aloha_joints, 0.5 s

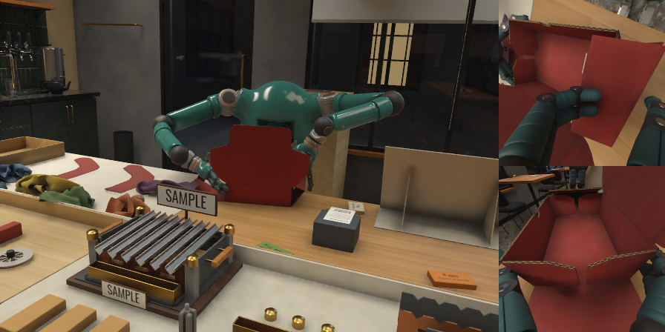R joints 60 68 -48 97 137 -50 7, 485 -114 44, -2 90 -43, 100 2 0, 126, tips 0 -93 133, 12 94 134, -12 89 137. L joints 110 74 -90 114 110 -47 -21, 475 96 88, 3 -50 -87, -23 84 -49, 65, tips 0 96 132, 12 15 125, -12 14 124. Torso joints 400. Base. Camera 1936 220 530, -95 -18 -26, -19 98 4
[1.918, 1.285, -1.575, 1.986, 1.916, -0.822, -0.370, 0.51, 0.000, 0.096, 0.132, 0.012, 0.015, 0.125, -0.012, 0.014, 0.124, 1.052, 1.184, -0.845, 1.692, 2.390, -0.879, 0.130, 1.00, 0.000, -0.093, 0.133, 0.012, 0.094, 0.134, -0.012, 0.089, 0.137, 0.400, 0.000, 0.000, 0.000]

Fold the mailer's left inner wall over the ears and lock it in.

[2.007, 1.066, -1.641, 1.909, 1.774, -0.930, -0.311, 0.50, 0.000, 0.095, 0.133, 0.012, 0.015, 0.124, -0.012, 0.014, 0.126, 1.048, 1.178, -0.848, 1.684, 2.390, -0.881, 0.125, 1.00, 0.000, -0.091, 0.135, 0.012, 0.092, 0.134, -0.012, 0.087, 0.139, 0.402, 0.000, 0.000, 0.000]
